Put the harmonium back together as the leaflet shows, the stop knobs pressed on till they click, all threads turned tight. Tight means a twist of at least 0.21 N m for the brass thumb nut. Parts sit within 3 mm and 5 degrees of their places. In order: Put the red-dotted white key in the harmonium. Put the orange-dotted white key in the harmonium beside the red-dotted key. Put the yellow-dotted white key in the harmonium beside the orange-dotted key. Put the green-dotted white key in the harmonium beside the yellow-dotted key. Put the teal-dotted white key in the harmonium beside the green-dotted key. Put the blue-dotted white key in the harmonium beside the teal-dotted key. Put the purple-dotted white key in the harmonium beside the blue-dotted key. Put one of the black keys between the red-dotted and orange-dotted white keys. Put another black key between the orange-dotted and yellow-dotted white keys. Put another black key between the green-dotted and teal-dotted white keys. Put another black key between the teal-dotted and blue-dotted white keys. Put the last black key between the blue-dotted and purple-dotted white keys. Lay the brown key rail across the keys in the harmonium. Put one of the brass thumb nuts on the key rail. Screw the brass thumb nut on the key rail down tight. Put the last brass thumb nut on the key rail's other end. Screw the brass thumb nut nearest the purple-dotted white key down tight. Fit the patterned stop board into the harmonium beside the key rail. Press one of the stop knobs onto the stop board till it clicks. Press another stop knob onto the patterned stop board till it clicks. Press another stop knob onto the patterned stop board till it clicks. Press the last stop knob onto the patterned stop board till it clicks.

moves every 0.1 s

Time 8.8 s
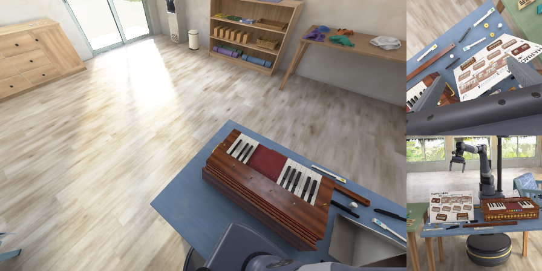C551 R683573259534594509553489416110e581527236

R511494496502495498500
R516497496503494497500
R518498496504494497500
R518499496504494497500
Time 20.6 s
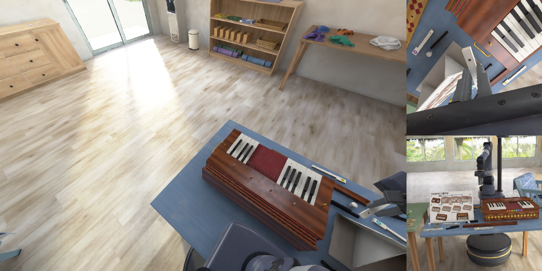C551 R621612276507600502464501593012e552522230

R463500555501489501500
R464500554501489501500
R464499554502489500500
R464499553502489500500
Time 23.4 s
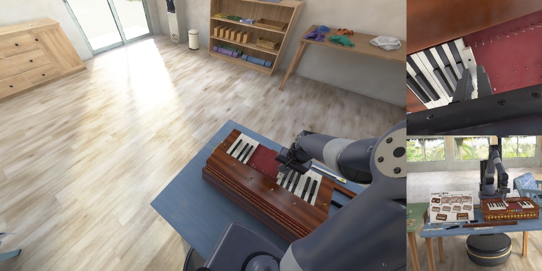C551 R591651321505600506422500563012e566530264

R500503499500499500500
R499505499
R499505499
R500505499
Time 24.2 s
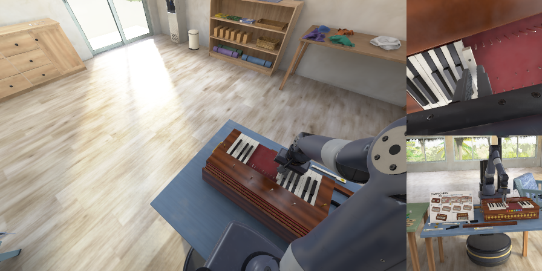C551 R590653320505600506422501562012e566531265

hold
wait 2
R501501500
R501503500
R500499499
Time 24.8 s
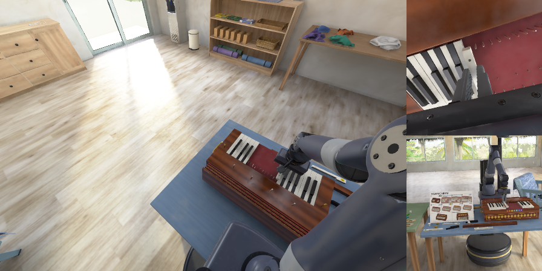C551 R590654321505600506422500562012e566531266

R500499499
hold
hold
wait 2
R500494500501500500500
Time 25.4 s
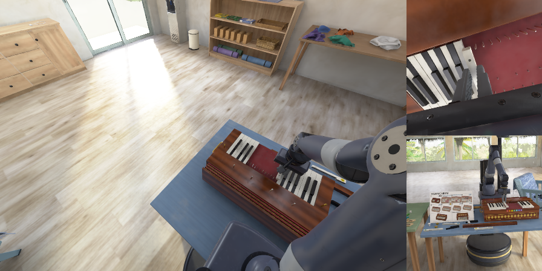C551 R590653320505600506422500562012e566531266

R500489499
R500492499
R501497499
hold
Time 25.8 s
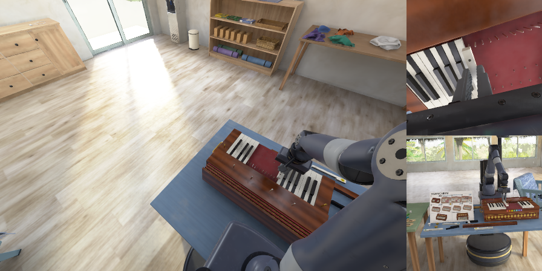C551 R591651320505600507422500562012e565530263

hold
R496503496
R494505492
R496503494
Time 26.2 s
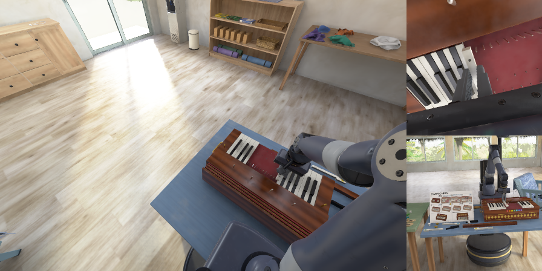C551 R589652319505600507421500562012e565530263

R498501497499500500500
hold
hold
hold
R501502499501500500500
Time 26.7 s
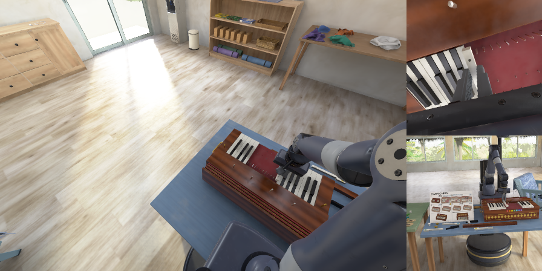C551 R589652318505600506421501562012e565530263

R501504499501500499500
R501505499
R500505500
R500505500
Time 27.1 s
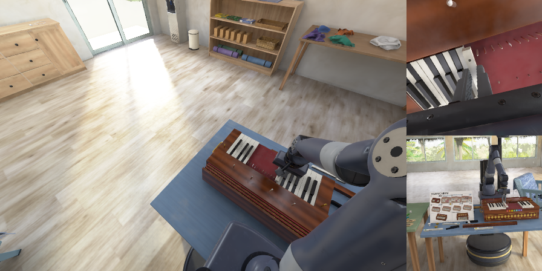C551 R589655318506600506422501562012e565530265

R500505499
R500505499
R500505499
R500504499
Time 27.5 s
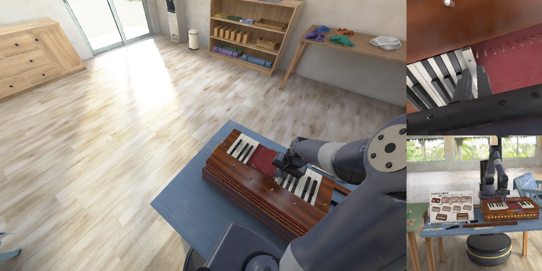C551 R589657318506600506422501562012e566531267

R501504499
R501505499
R500505500
R500500499
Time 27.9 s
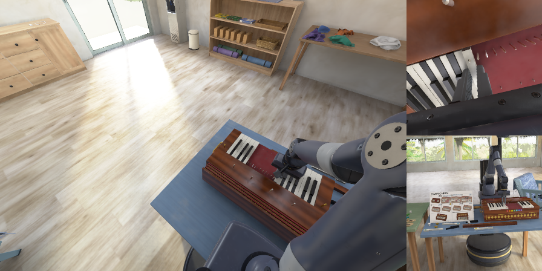C551 R589658319506600506422501562012e567532268

hold
hold
hold
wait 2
R500500500500500500510
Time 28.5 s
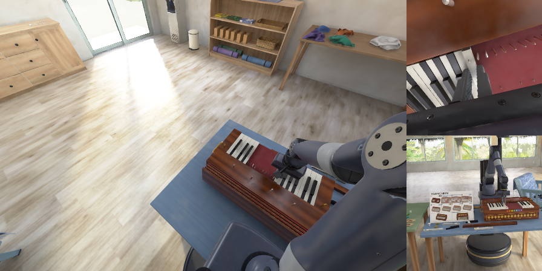C551 R589658318506600506422501562012e567532267

R500500500500500500505
hold
hold
R500499499
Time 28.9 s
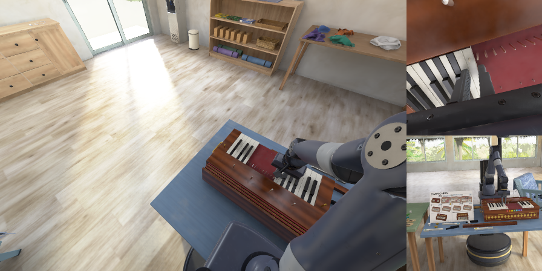C551 R589658318506600506421501562017e567532268

R500492499
R500483499
R501476498501501500500
R501473497501503501500
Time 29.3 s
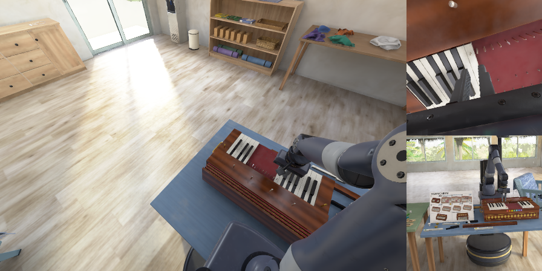C551 R589651318506600507422500563017e565529263

R504477490500506501500
R508482482500508501500
R512489476500508501500
R513494474500508501500
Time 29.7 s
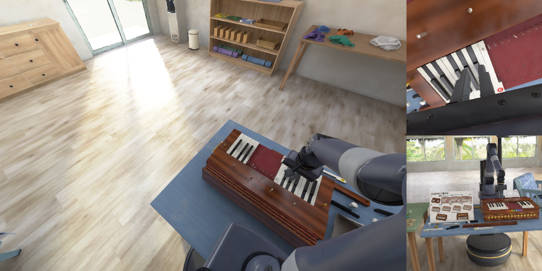C551 R593644310505600507430499571017e563526254

R513498474500508500500
R513499473500508500500
R514499472500507501500
R514499472500507501500
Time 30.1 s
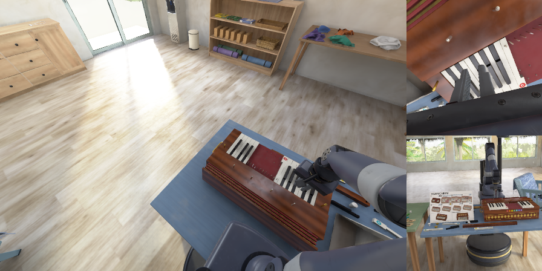C551 R598644299505600506438498579017e563524247

R516500468499508501500
R519500462499510501500
R523500453500512501500
R526500448500514501500
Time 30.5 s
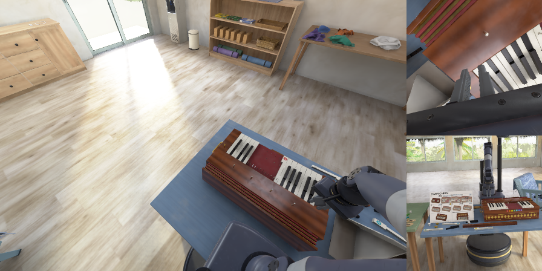C551 R607644281504600506452497588017e562523240

R527500445499515501500
R527500445499515501500
R526500444499515501500
R525500442499515501500
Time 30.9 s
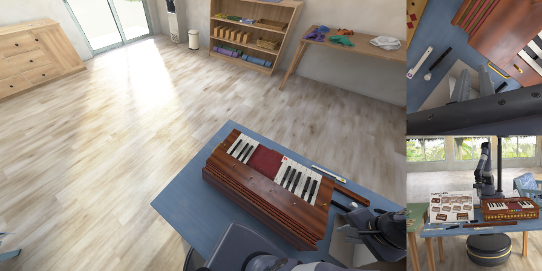C551 R619644258503600505473496596017e563523235

R523500441499515500500
R520500441498515500500
R517500439498515501500
R514500439499515501500
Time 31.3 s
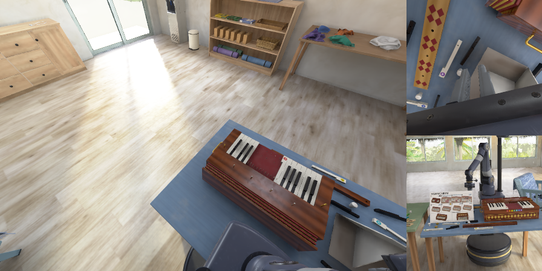C551 R626644232502600504495496600017e567523230

R512500439499516501500
R510500438498516501500
R508500437498515501500
R508500437498515501500
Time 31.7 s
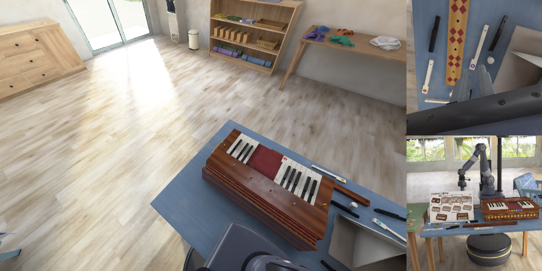C551 R630644206502600503518497598017e572525224

R508500438498516501500
R508500440498515501500
R508503442499515501500
R507508445499516501500
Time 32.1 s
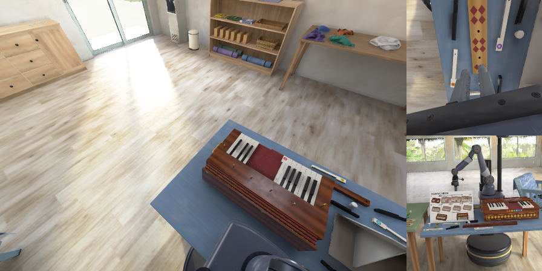C551 R634645180500600502540498591017e579528213

R507518449498517501500
R507528455498518501500
R507538466499518500500
R506544478499517500500
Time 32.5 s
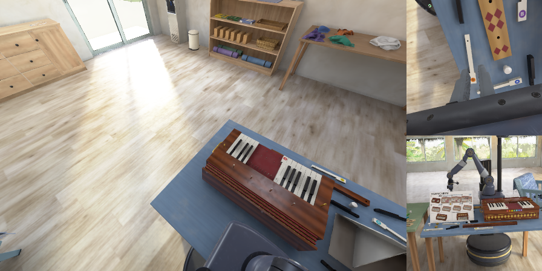C551 R636658163500600501563499578017e590536200

R504541487499514500500
R503535491499511500500
R502526495499507500500
R501519497499505500500
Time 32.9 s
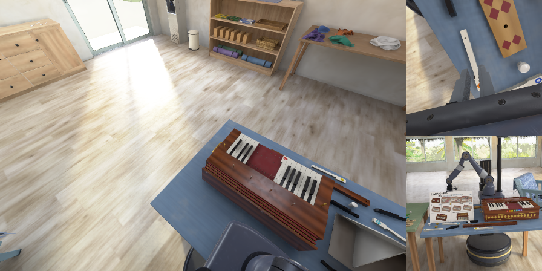C551 R637672160499600500574500568017e598545192

R501511499
hold
hold
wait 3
R499500501
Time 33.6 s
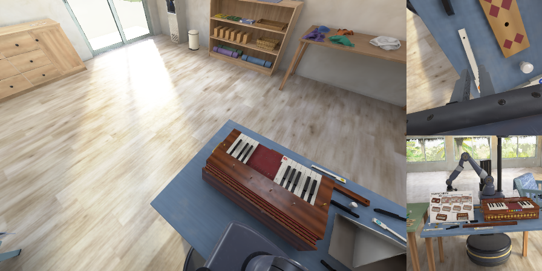C551 R638674160499600500575500566017e600547191

hold
hold
R500505499500500499511
R500512497
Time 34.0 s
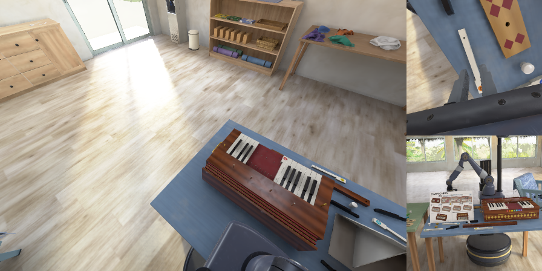C551 R638676159500600500575500567026e600547190

R501519495
R502522494
R501523496
R500520498
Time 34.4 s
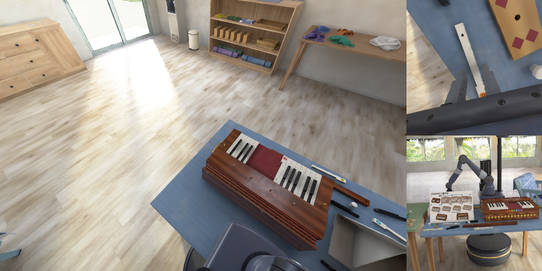C551 R638685157500600500575500566028e604553186

R499517500
R500512500
R500506500
hold
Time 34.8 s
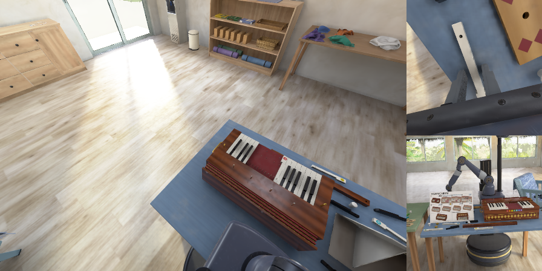C551 R638690157500600500575500566028e606557184

hold
R499500501500499500500
hold
hold
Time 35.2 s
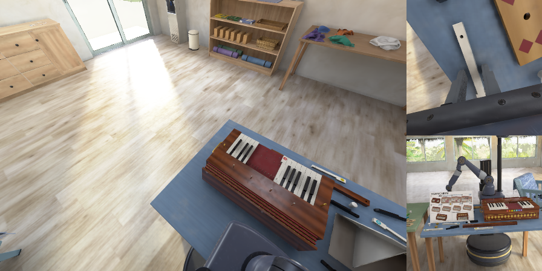C551 R638690157500600500574500567028e606557183

R500499501500500500472
hold
hold
hold
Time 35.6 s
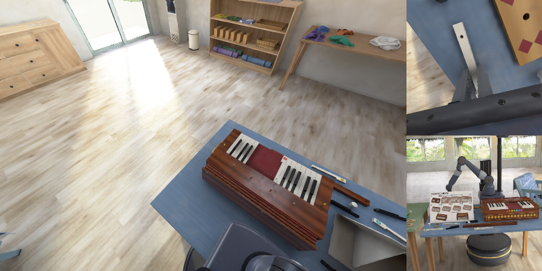C551 R638690157500600500574500567012e606557184

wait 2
R500498500
R500490500
R499481501
R498473505500499500500
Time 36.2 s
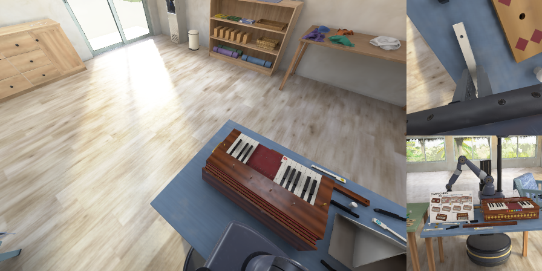C551 R638686157500600500574500567012e604554185

R497469508500497500500
R496466514500493500500
R494464520500490500500
R493456526500488500500
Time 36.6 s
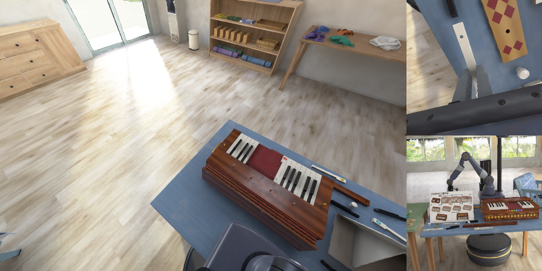C551 R636672163500600500568500574012e597544193

R491449529500486500500
R491447531500485500500
R491447532501485501500
R491446532501485501500
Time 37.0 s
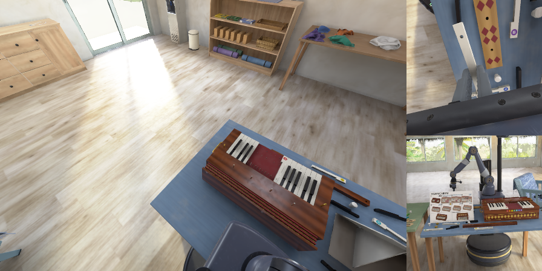C551 R633649175500600500550500587012e583530209

R491446532500485500500
R490447533500485500500
R490449536501485501500
R491455542501485501500
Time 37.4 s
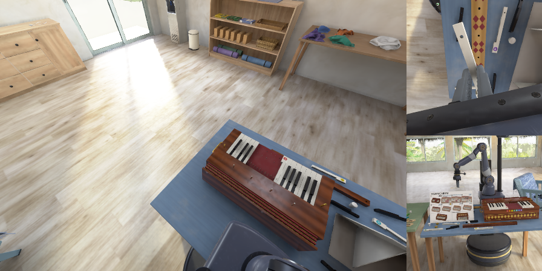C551 R629626189500600500529500596012e565523223

R492461548500485500500
R493470555500485500500
R494481558501487500500
R495491561501488501500
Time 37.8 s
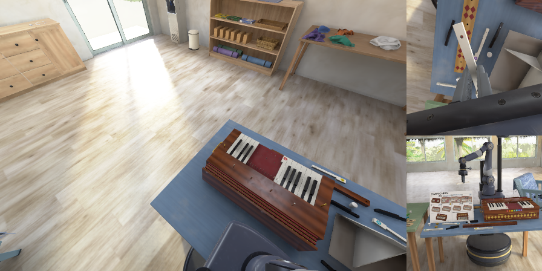C551 R626613212501600499508501600012e549522230

R495496563501489501500
R495499563501489500500
R494500563501489500500
R493501562501489500500
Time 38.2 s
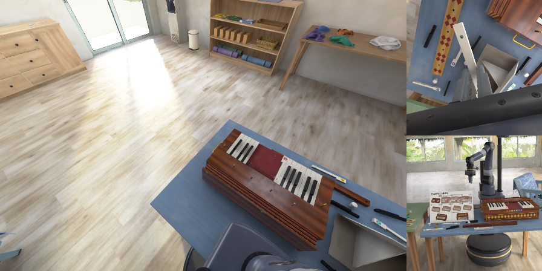C551 R623612239500600499491501600012e545522229

R490501562501489500500
R486500561501489500500
R482500562501489501500
R478500560502489501500
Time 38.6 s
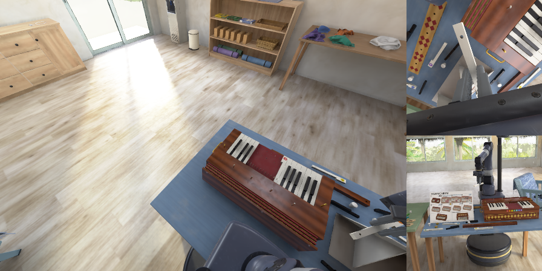C551 R617612265501600499475501597012e548522228

R475500559502489500500
R473500558501489500500
R472502557500489501500
R473506556501488501500
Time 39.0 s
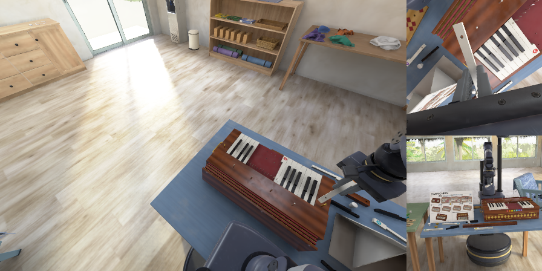C551 R605613290501600499459501591012e553522231

R474511556501487501500
R477521553501487501500
R481530549501486500500
R485538542501486500500
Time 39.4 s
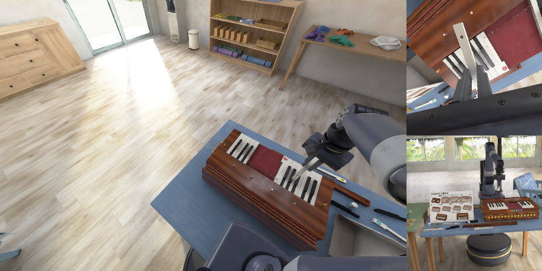C551 R595621312501600499442501581012e560524245

R488545536501486500500
R492547531501486500500
R494543527501488500500
R495537521501490500500
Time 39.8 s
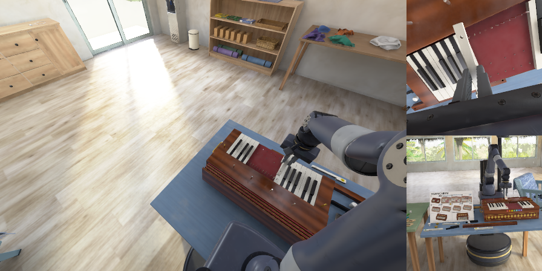C551 R590640325501600500427501568012e565529263

R497530514501493500500
R498525508500496500500
R499520504500498500500
R500511501
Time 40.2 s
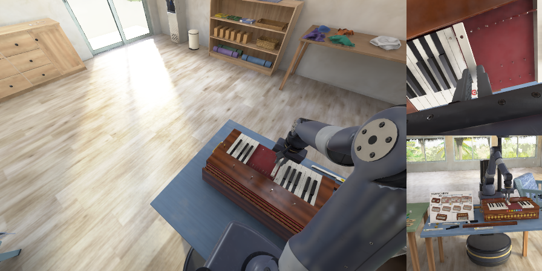C551 R589651330501600499422501562012e567534272

hold
R500500499
hold
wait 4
R501499498
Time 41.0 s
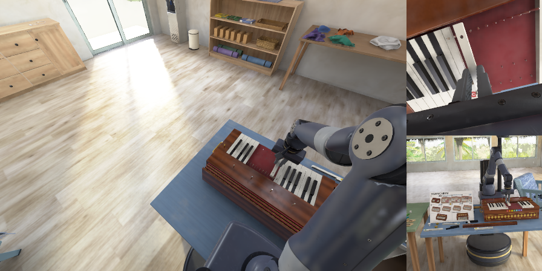C551 R589652330501600500422501562012e568534273

hold
R501500498
hold
hold
hold
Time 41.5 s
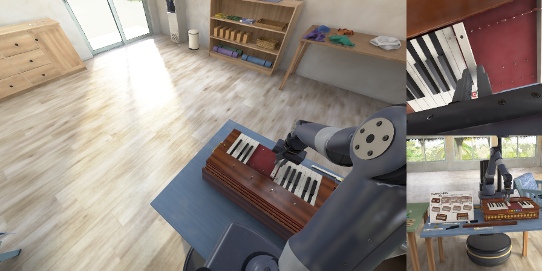C551 R590652329501600500422501562012e568534272

R499501499
R499504499500499501500
R499505499
R500505499
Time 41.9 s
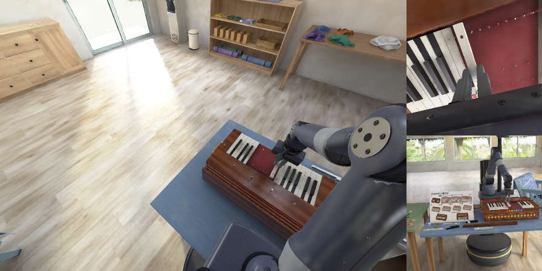C551 R589654329500600500421500562012e568535273

R500504499
R500504499
R500505499
R500505499
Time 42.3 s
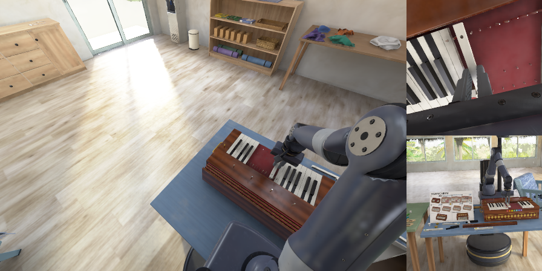C551 R589656329500600500421500562012e569536275

R500505499
R500505499
R500505499
R500504499
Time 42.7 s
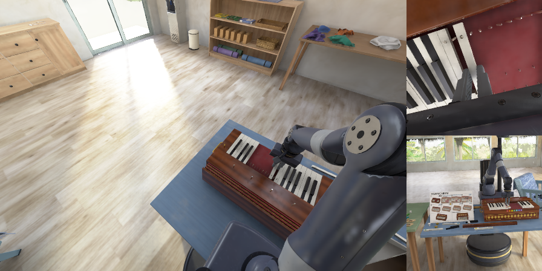C551 R589659329500600500421500562012e569537276

R500504499
R500505500
R500505500
R500499499
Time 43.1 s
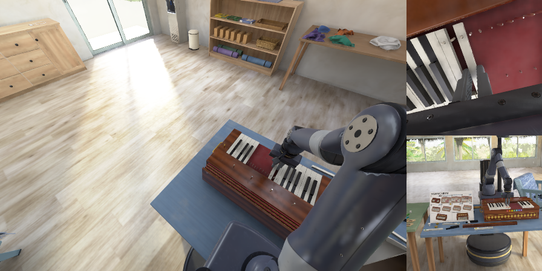C551 R589660329500600500421500562012e569538277

hold
hold
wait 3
R500500499500500500510
R500500499500500500505
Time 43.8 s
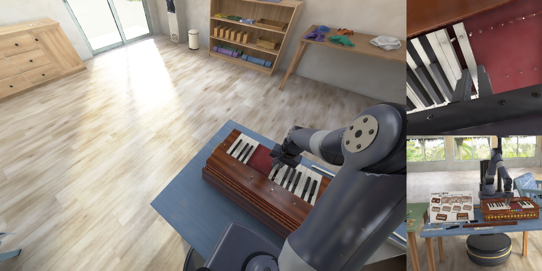C551 R589660329500600500421500562018e569537277

R500499500
R501492499
R501484499
R502477499501502500500
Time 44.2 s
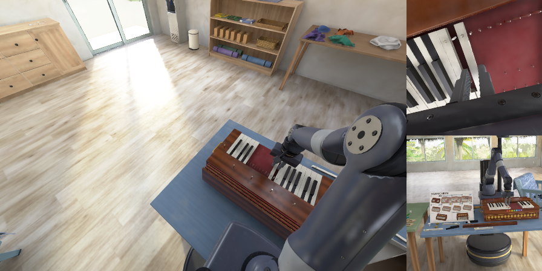C551 R589657329500600500421500562017e569536275

R503475499500503500500
R511482500500506500500
R519491502500509500500
R524496502500511500500
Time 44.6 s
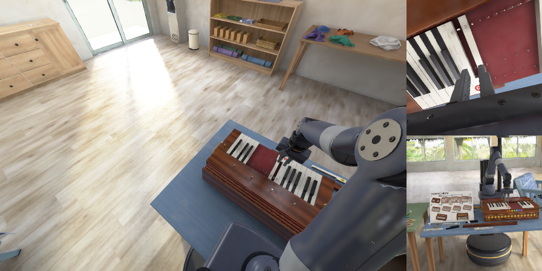C551 R594649330500600500427500569017e569534272

R525498502500511500500
R525499502500510500500
R525499503500510500500
R525499503500510499500
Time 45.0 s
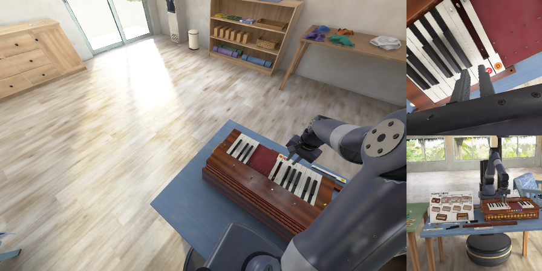C551 R604649331499600500439500579017e574536273

R525499503500510499500
R526499502500510500500
R529500503501511500500
R537499504501515500500
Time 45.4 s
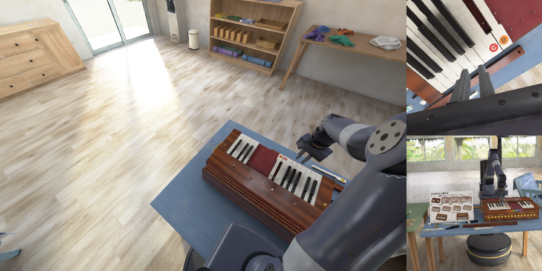C551 R616649333500600500452500588017e580540275

R547499505500519500500
R553499506500521499500
R554500507500521499500
R553503506500522500500
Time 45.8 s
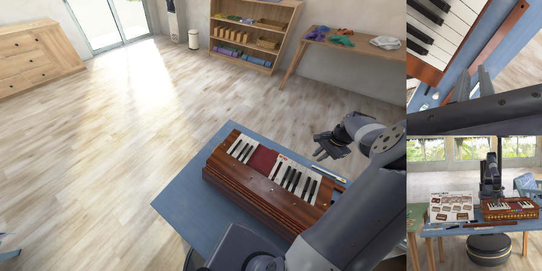C551 R637649336500600500480500598017e591548279

R552506506501524500500
R547512506501524499500
R545519505500526499500
R538528505500527500500
